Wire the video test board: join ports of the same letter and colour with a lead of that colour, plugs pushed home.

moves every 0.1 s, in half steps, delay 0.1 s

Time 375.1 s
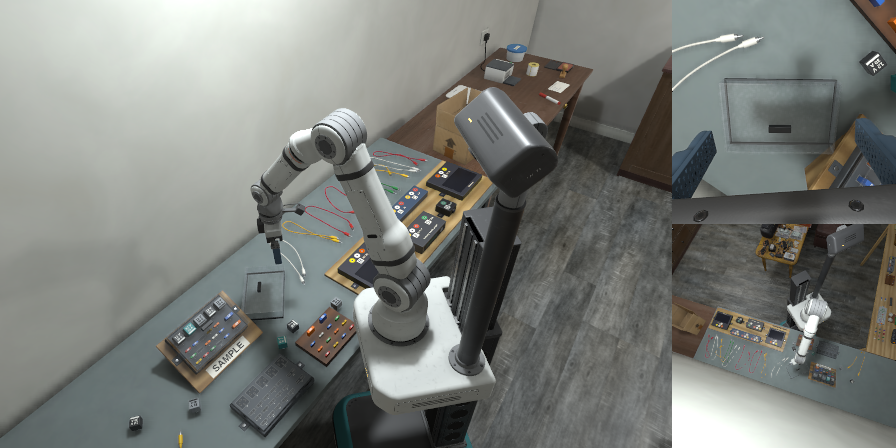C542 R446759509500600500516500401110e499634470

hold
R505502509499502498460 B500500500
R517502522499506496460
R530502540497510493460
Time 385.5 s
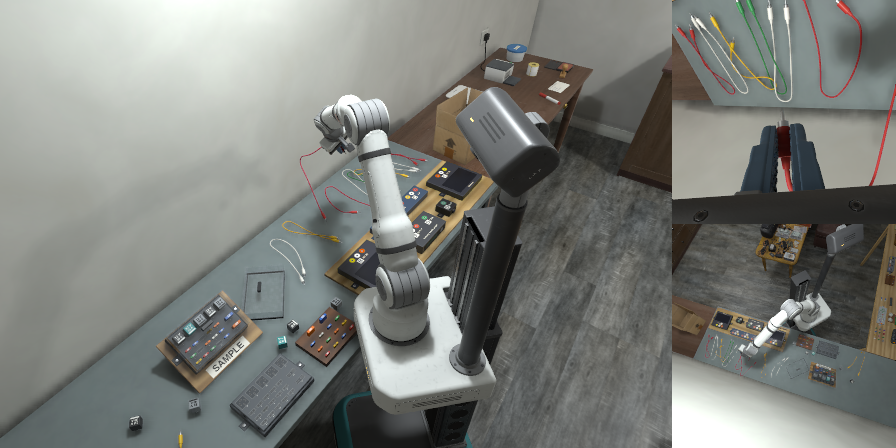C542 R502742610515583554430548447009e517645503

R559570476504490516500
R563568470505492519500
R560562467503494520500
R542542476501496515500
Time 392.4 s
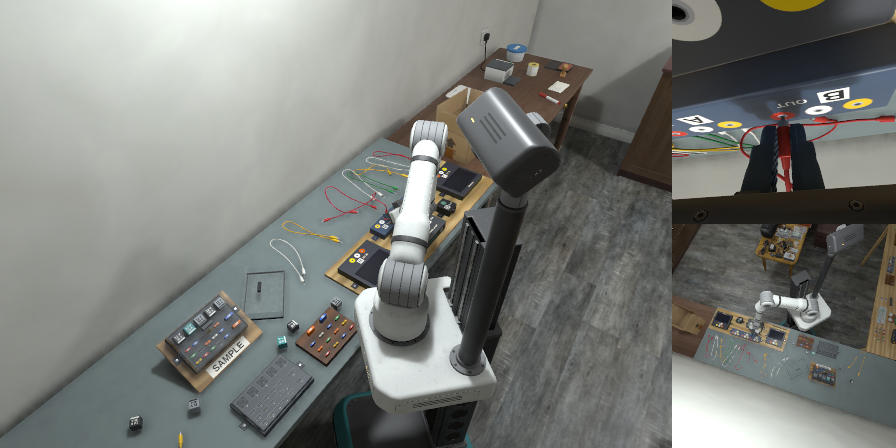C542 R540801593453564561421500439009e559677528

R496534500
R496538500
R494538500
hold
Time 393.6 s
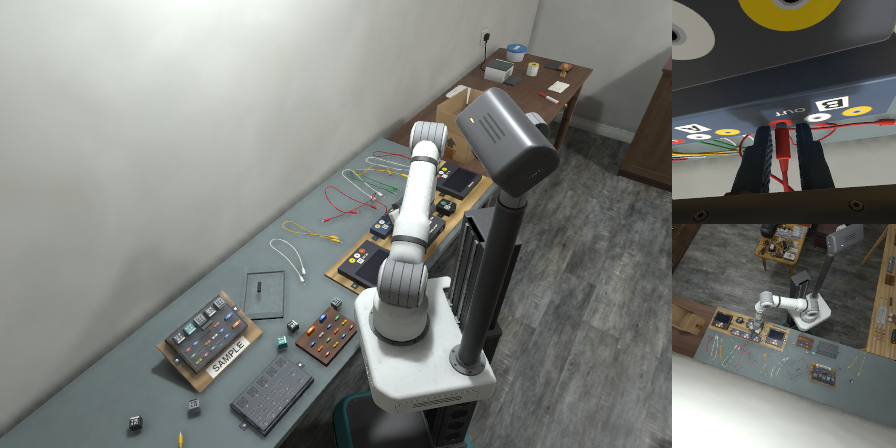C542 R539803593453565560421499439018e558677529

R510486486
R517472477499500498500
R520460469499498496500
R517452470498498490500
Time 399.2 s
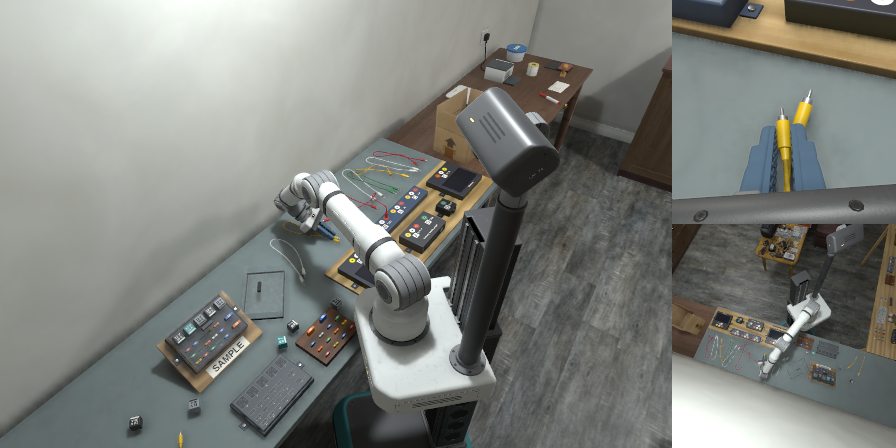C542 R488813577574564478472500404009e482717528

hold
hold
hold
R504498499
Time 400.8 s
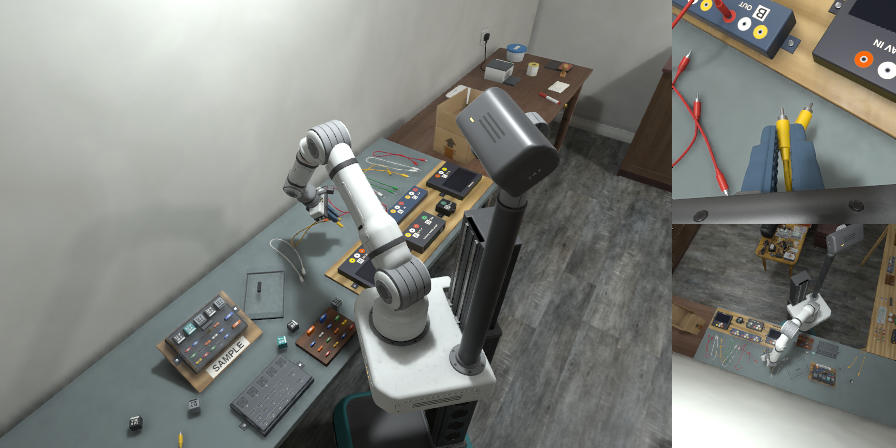C542 R492782570551584521501523403009e493660509

R506446487515488524500
R506446487514488527500
R508446488515488529500
R509450484513488529500
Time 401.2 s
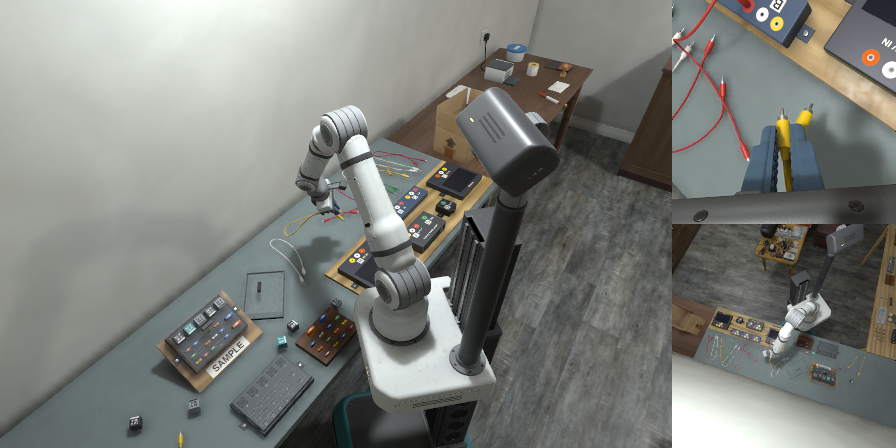C542 R493770568531589535504535406009e503645497

R511458477510490528500
R516472464509490529500
R523484453505492530500
R528494445501492532500
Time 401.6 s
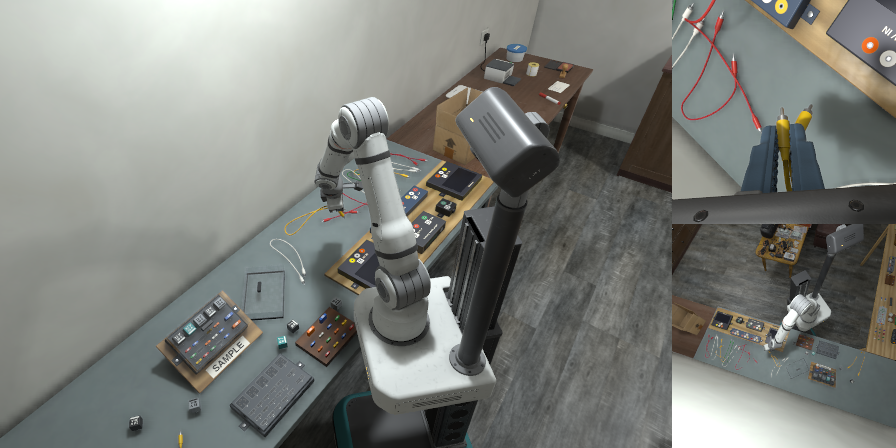C542 R497763560508590542503542409009e515635486

R528506443497494531500
R524522449492496531500
R519534459490500531500
R513548467488502530500
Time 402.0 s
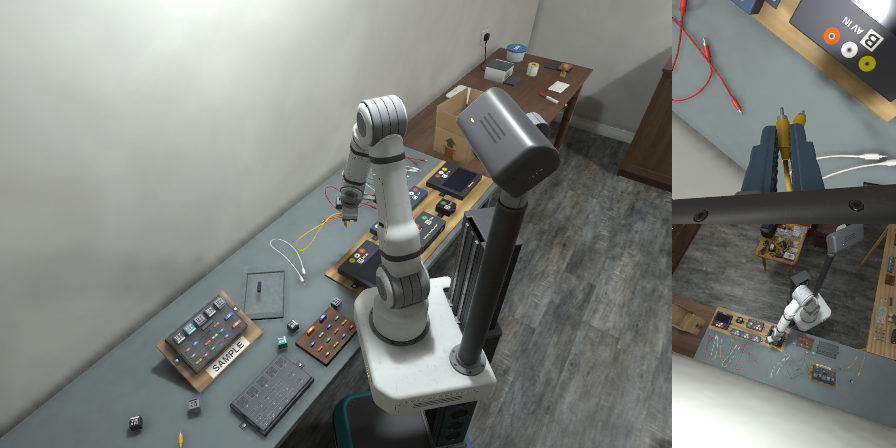C542 R502767549485591539496539408009e523633483

R509556473483502530500
R508558480483502530500
R506556483483504530500
R506552483483506530500
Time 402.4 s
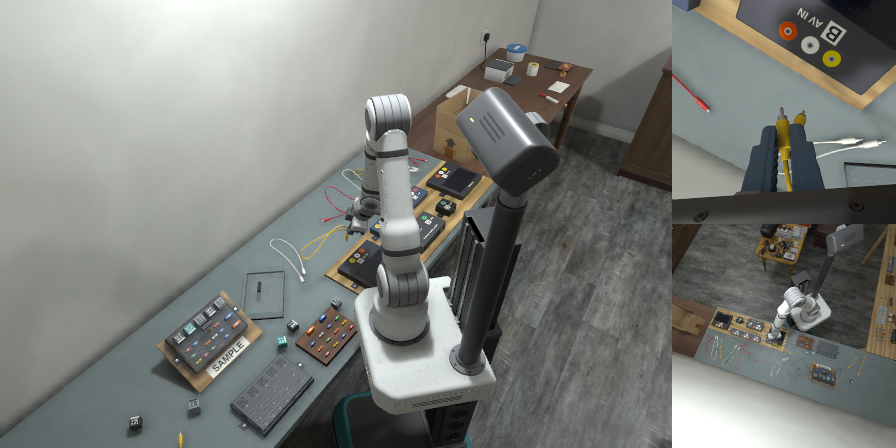C542 R504779544466589529486526404009e528639497

R506550483485506529500
R506548483485506529500
R505544485484508527500
R503540486484508525500
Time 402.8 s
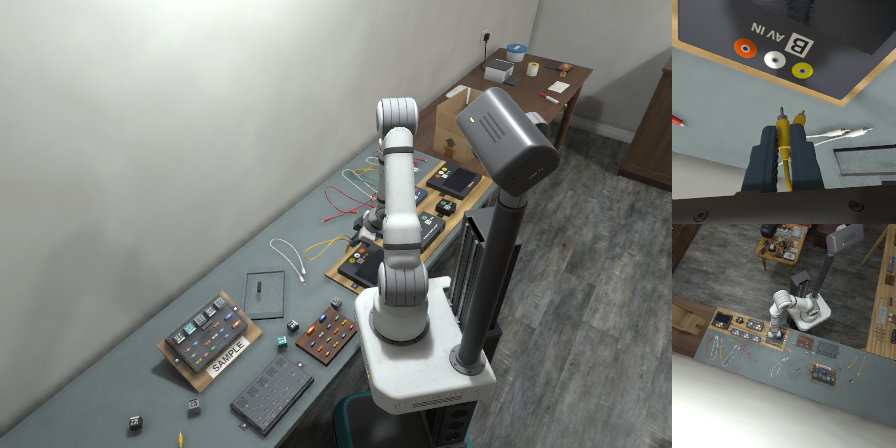C542 R505790541448583521478510403009e535650511

R504534488488506524500
R503524490491504516500
R502514495495504510500
R499506498498502505500
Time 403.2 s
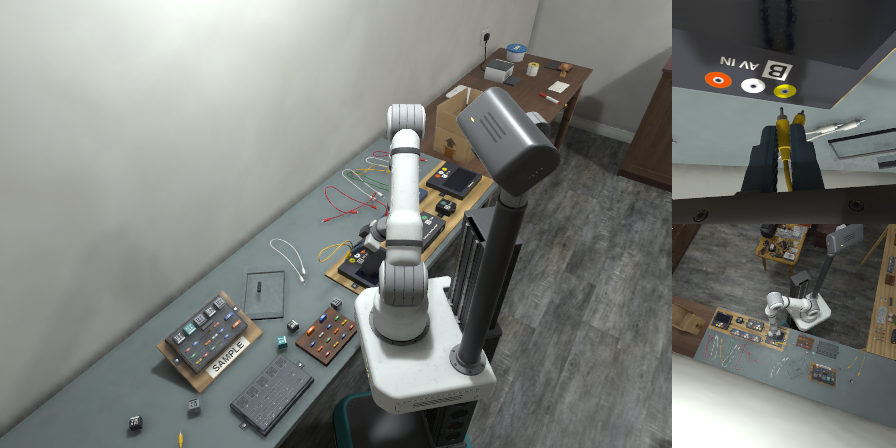C542 R506795539439577517473500404009e541658519

R500502500
hold
hold
hold
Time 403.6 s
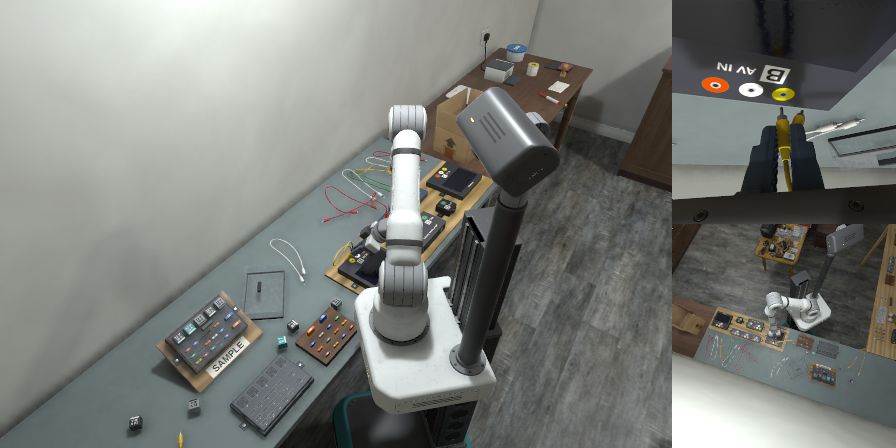C542 R506796539438576517473500404009e541659519

hold
hold
hold
hold
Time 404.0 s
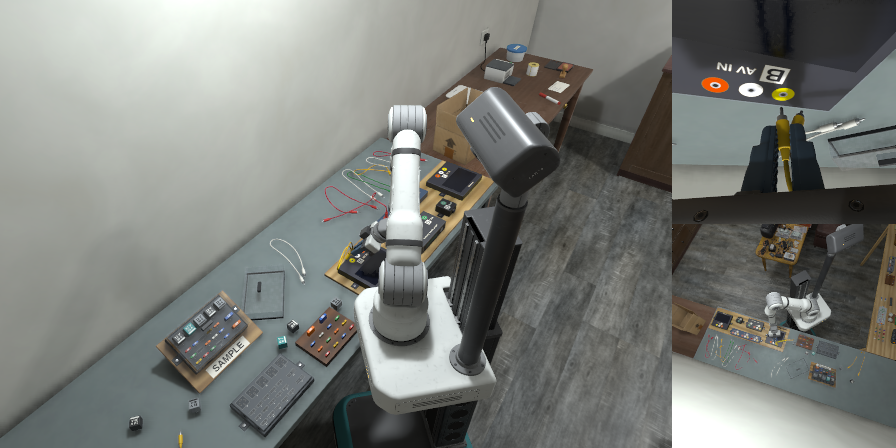C542 R506796539438577517473500404009e541659519

hold
hold
hold
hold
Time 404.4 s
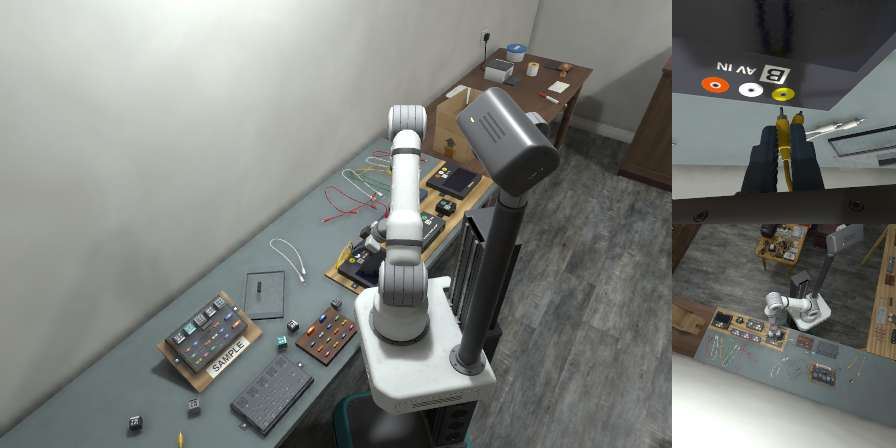C542 R506796539438577517473500404009e541659519

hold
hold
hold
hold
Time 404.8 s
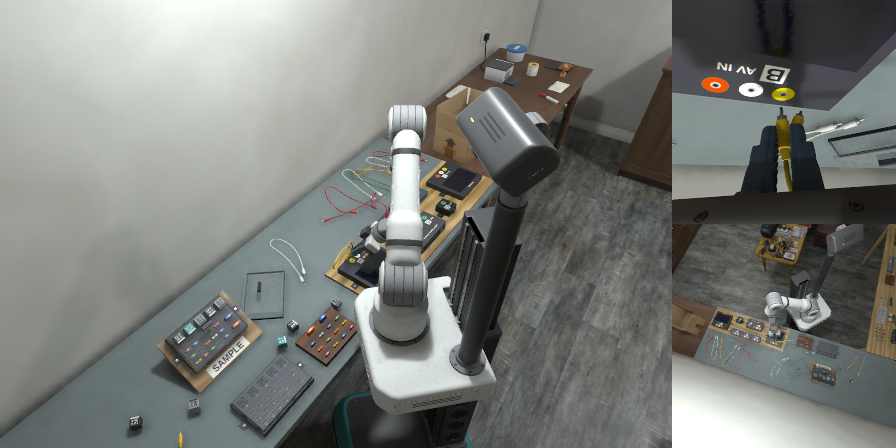C542 R506796539438577517473500404009e541659519

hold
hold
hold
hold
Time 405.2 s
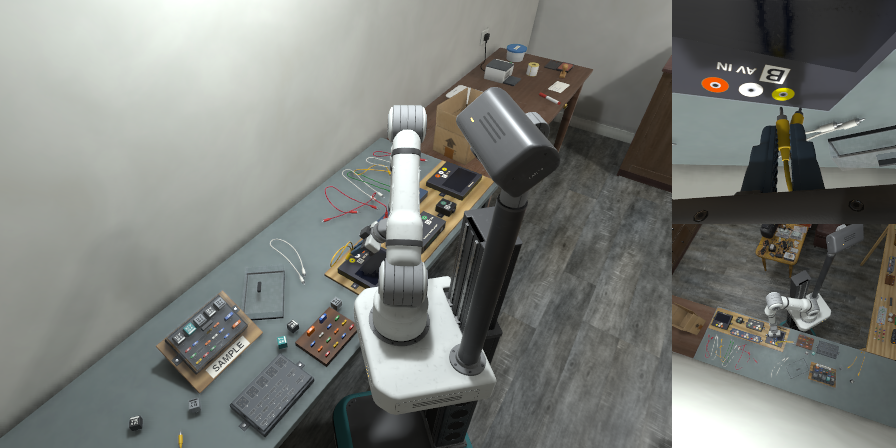C542 R506796539438577517473500404009e541659519

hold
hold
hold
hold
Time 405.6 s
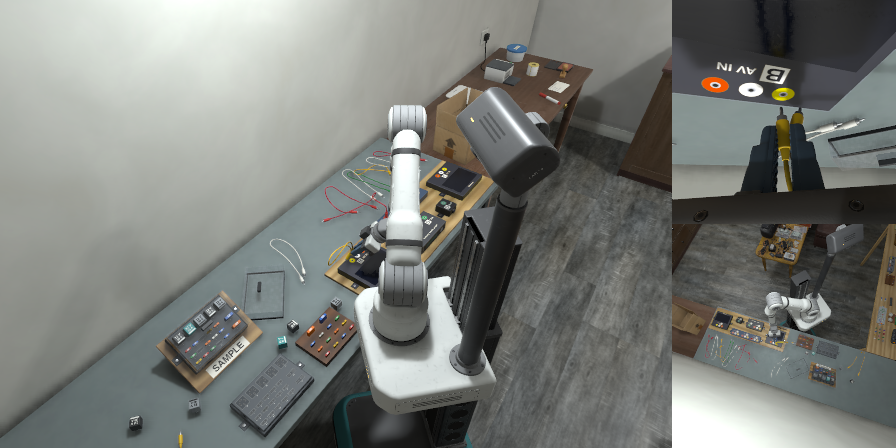C542 R506796539438577517473500404009e541659519

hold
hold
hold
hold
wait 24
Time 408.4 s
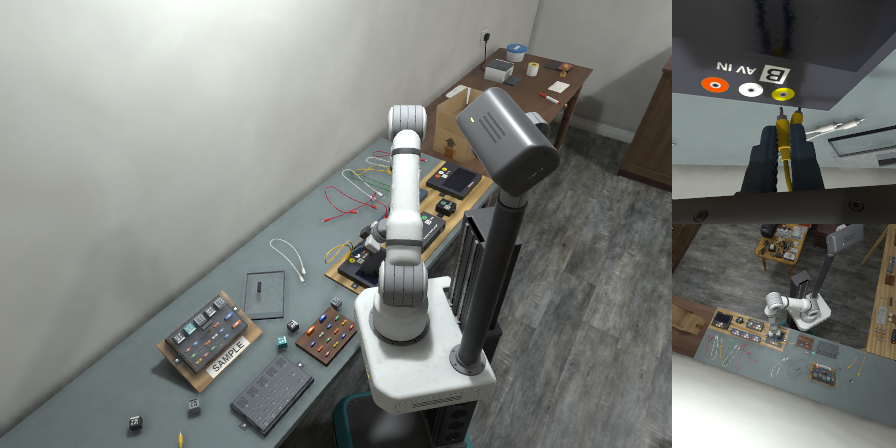C542 R506796539438577517473500404009e541659519

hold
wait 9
R500492500
R500484500
R498472501501500497500
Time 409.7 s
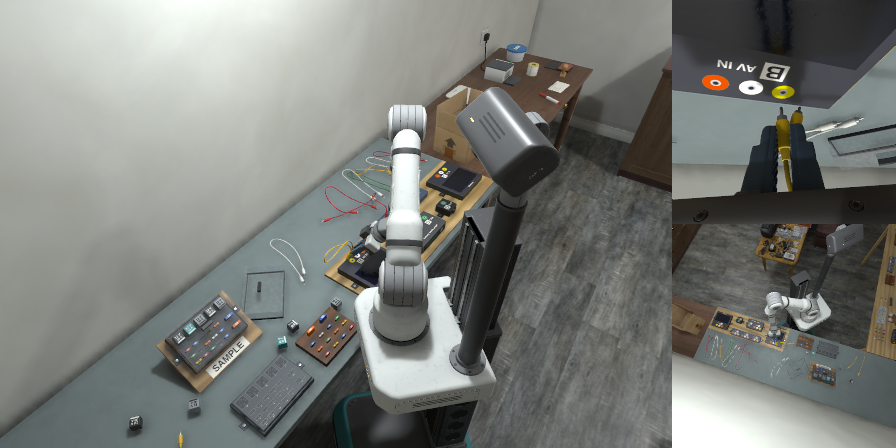C542 R506794539438577517473500404009e541657518

R499462503504498492500
R498458505508496486500
R497460510510494481500
R496464512512494476500
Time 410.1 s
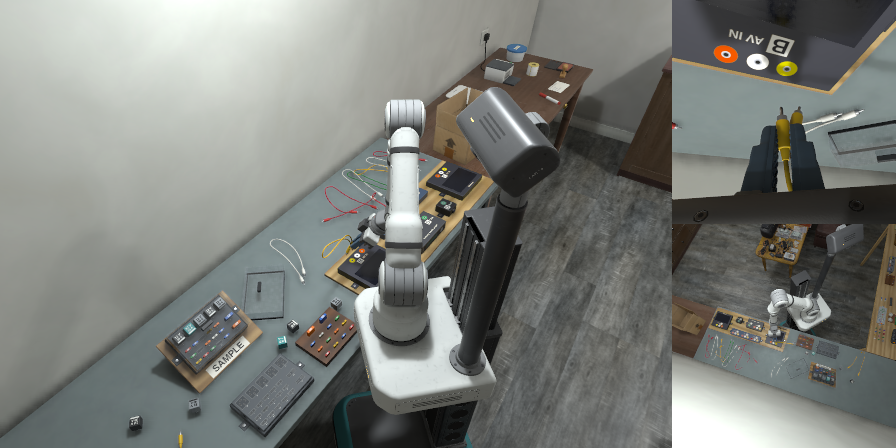C542 R506786540445581520476507403009e537648508

R497468514514494474500
R495470515515494471500
R494474519514494469500
R492482524512494470500
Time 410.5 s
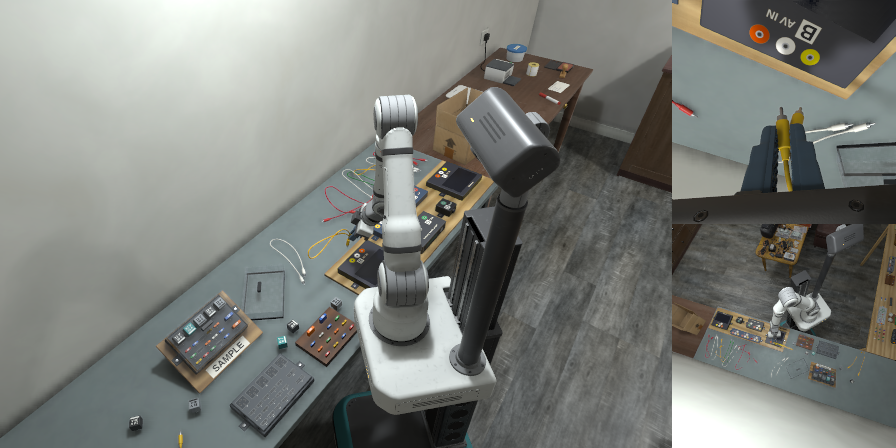C542 R505779544462589526483522404009e529640497

R490490531510494471500
R488496536510494469500
R485498540510496469500
R483498540508498469500
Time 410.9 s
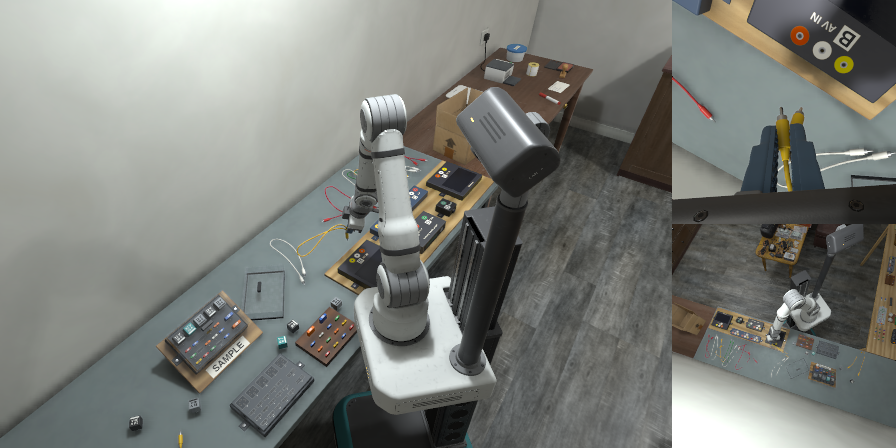C542 R502778551482593532493531405009e521639495

R484496542507498467500
R484496544505500468500
R483496545505502468500
R483498545503504469500
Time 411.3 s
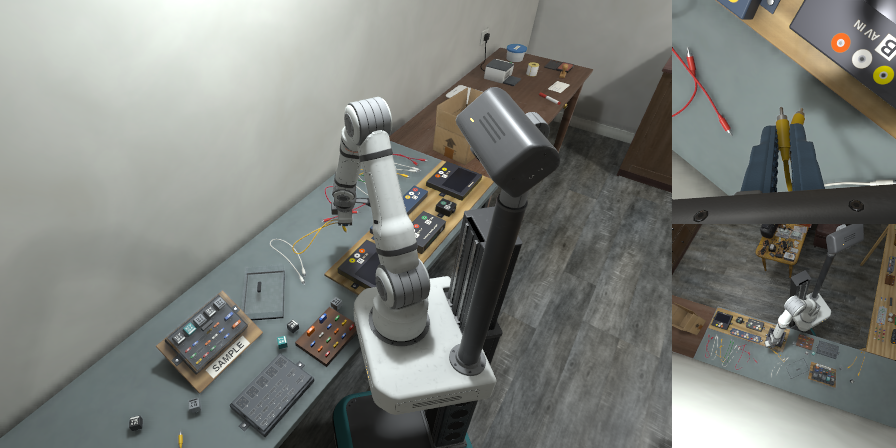C542 R498777560505593536501536407009e513642497

R483498547503506467500
R483498545501508468500
R482502543500508470500
R485510535496510472500
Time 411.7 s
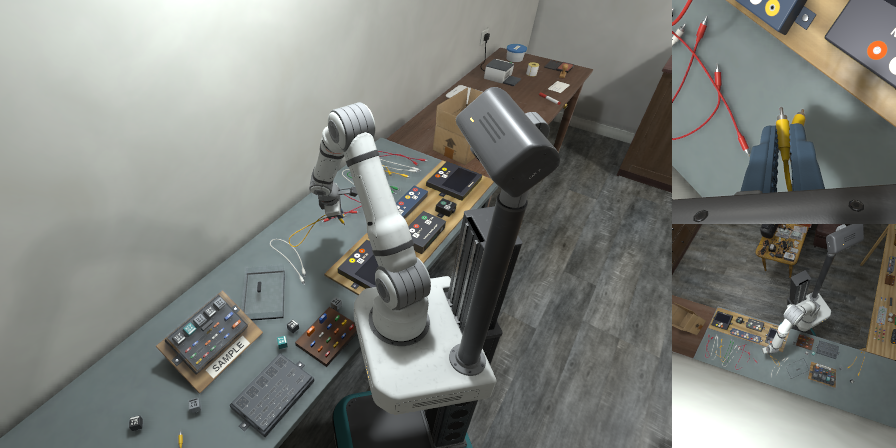C542 R495777570528589535505535406009e503649502

R489518528494512472500
R491528521492514473500
R494536517488514474500
R495538515486514475500
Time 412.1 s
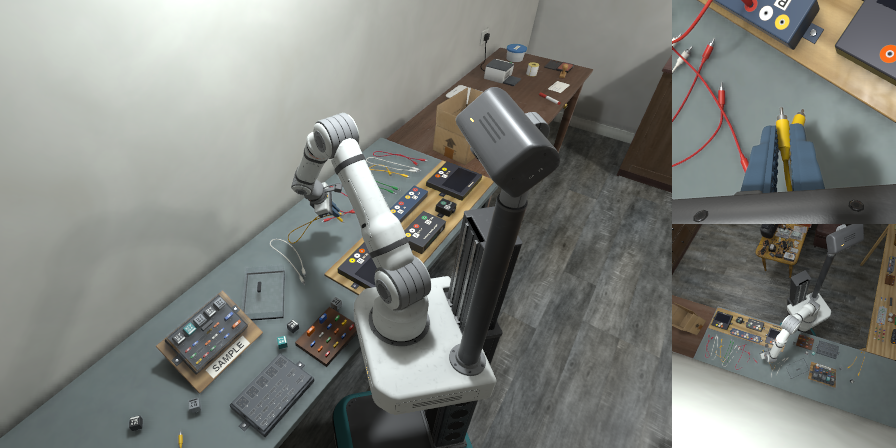C542 R493783575549584525502528404009e493662510

R496538512486516475500
R495540510487518477500
R494542513486520480500
R494542513485520482500
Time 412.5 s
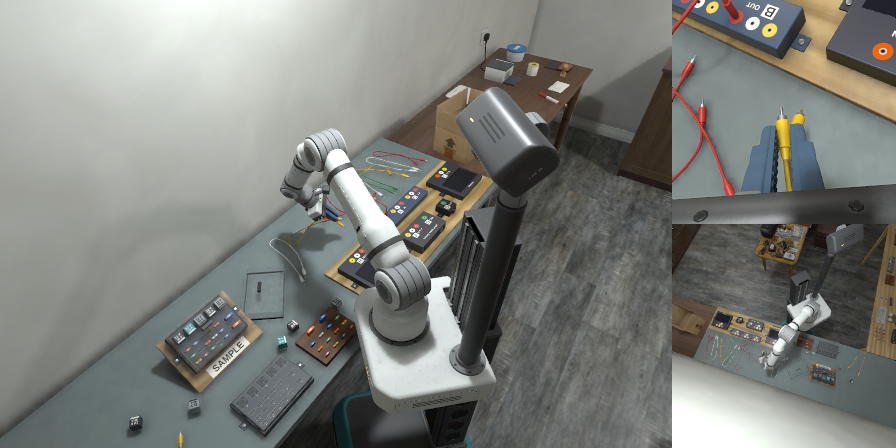C542 R492790577564576511494519402009e488674517

R494542513484522485500
R494544513484524487500
R494544513482524487500
R496542512484522491500
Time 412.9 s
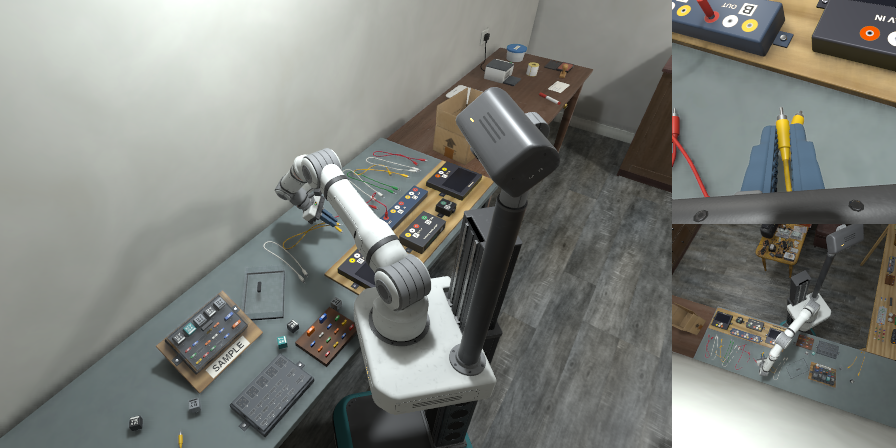C542 R490801580572568487477506403009e484702527

R496536512487520494500
R496524508492514496500
R497516503495510498500
R499512503
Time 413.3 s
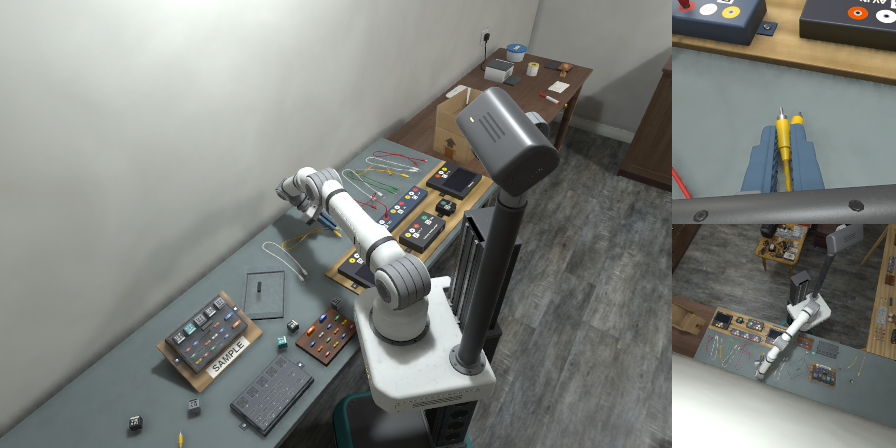C542 R489807582572564474465500406009e484718530

R501514502
R501518502
R500522500
R500520500
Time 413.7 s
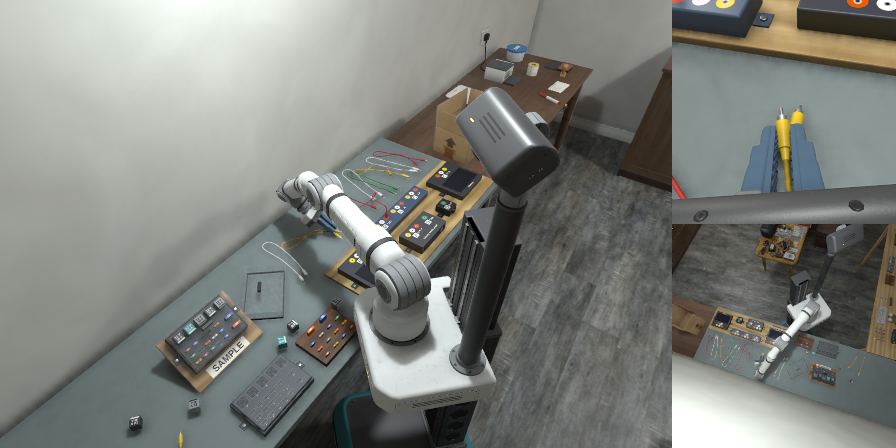C542 R489811582572564473465500406009e484722530

R500514500500500500540
R500508500500500500540
R500502500500500500538
hold
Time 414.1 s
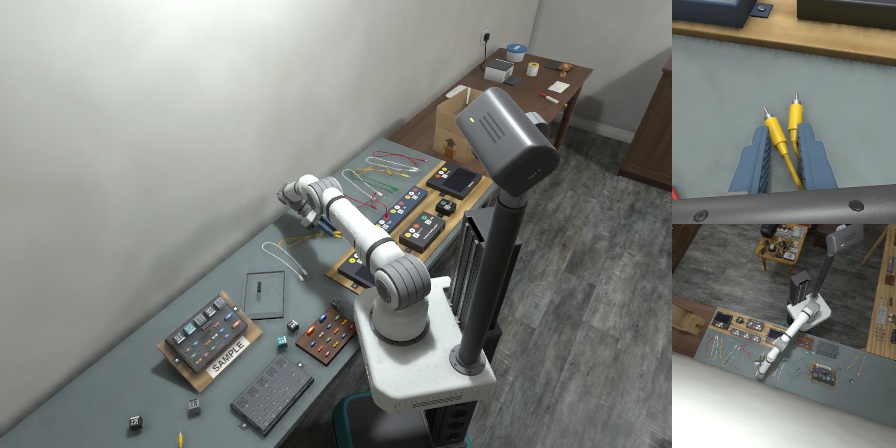C542 R489813582572564473465500406030e484725530

hold
R500500500
hold
hold
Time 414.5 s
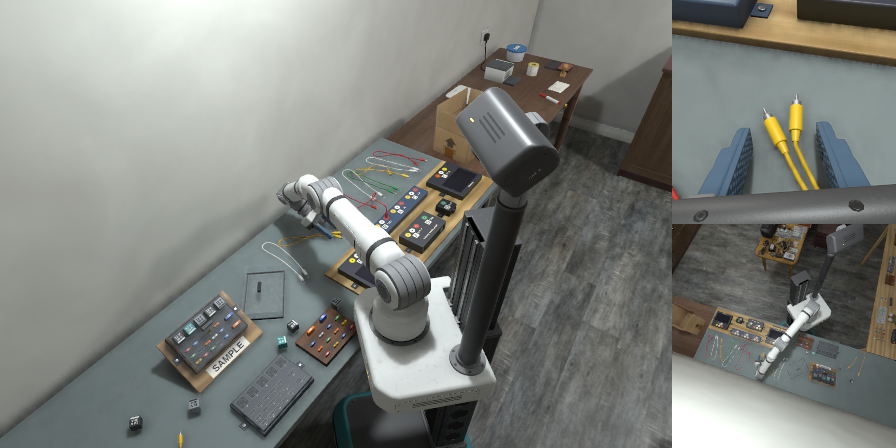C542 R489813582572564473465500406050e484725530

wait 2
R500490500
R502480499500500500466
R509476495501502502500
R517480487501506502500
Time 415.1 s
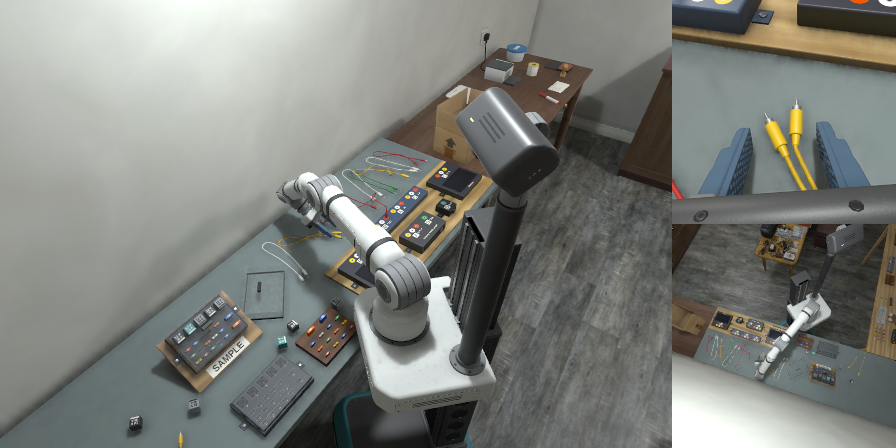C542 R490810582572564473465500406047e485720530

R523488481500510500500
R528496477500512500500
R523498481501512502500
R517498487501508502500
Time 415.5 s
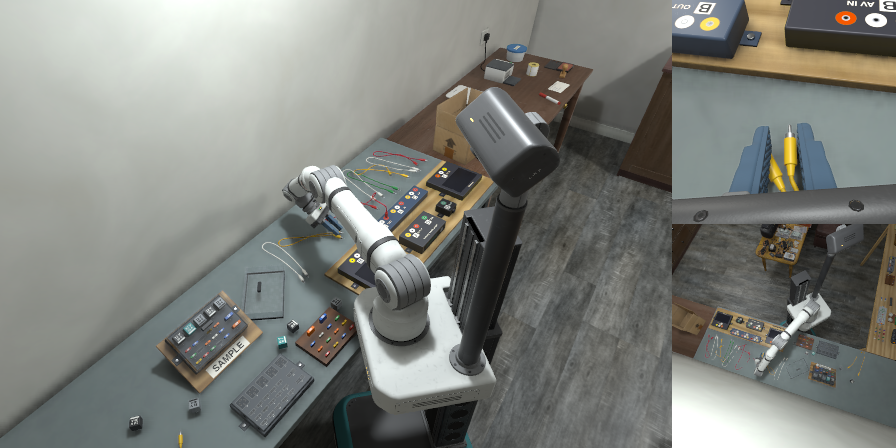C542 R495808578569565468457500410016e488713531

R510500492
hold
hold
R498504501
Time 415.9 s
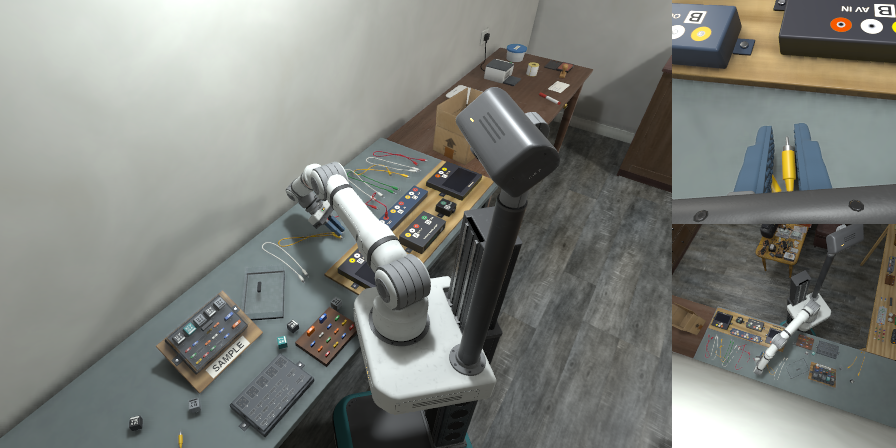C542 R496808577568565467456500410016e489712532

R497510499
R497518499497500499500
R497522499
R499520498
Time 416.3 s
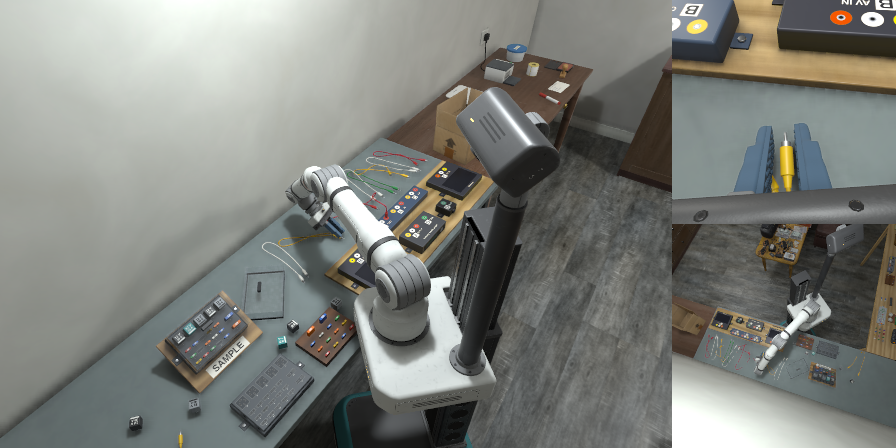C542 R496812576569564466456499410016e488716532

R499512498
R500506500
hold
R500500500
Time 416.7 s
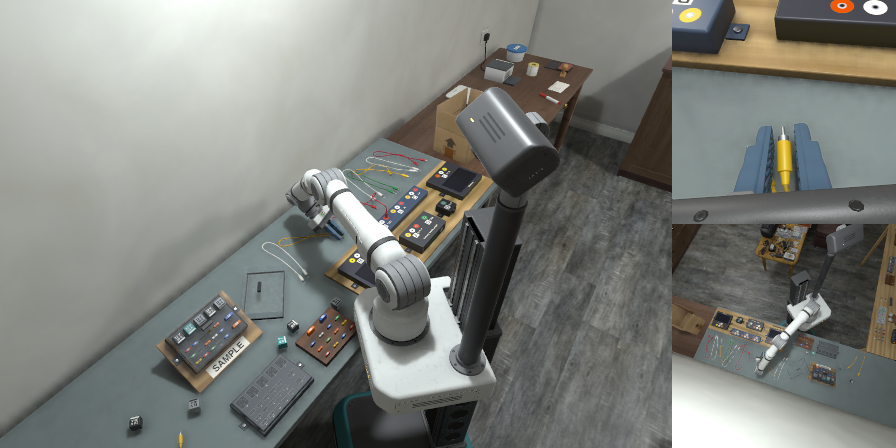C542 R496813576569564466456499410016e488718532

R500500500500502500484
hold
R500500500500500500500
hold
